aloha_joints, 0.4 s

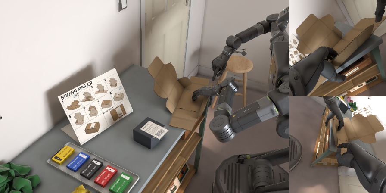R joints 41 92 -52 132 88 -40 -13, 339 -283 835, 1 0 -100, 64 77 0, 0, tips 33 78 95, 29 110 122, 5 40 64, -10 38 59, -22 38 54. L joints 61 19 -85 120 11 -86 74, 411 -53 789, 19 -7 -98, -92 34 -20, 74, tips 15 -3 124, 21 -91 125, 4 -91 126, -13 -91 122, -28 -91 109. Torso joints 224. Base. Camera 387 1369 1831, 20 -78 -59, -97 -25 0
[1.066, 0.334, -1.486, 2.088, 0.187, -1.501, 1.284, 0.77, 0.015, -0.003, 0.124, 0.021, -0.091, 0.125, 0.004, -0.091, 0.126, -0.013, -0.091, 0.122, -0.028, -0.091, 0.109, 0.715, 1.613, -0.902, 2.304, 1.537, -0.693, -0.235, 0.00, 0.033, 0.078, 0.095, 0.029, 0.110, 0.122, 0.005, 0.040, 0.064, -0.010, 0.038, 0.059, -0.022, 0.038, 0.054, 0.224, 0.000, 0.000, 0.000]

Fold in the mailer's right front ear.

[1.061, 0.333, -1.487, 2.077, 0.209, -1.498, 1.281, 0.61, 0.015, -0.002, 0.124, 0.021, -0.091, 0.125, 0.004, -0.083, 0.126, -0.013, -0.091, 0.122, -0.028, -0.092, 0.109, 0.711, 1.625, -0.906, 2.309, 1.550, -0.683, -0.246, 0.00, 0.033, 0.078, 0.095, 0.029, 0.110, 0.122, 0.005, 0.040, 0.064, -0.010, 0.038, 0.059, -0.021, 0.038, 0.054, 0.224, 0.000, 0.000, 0.001]
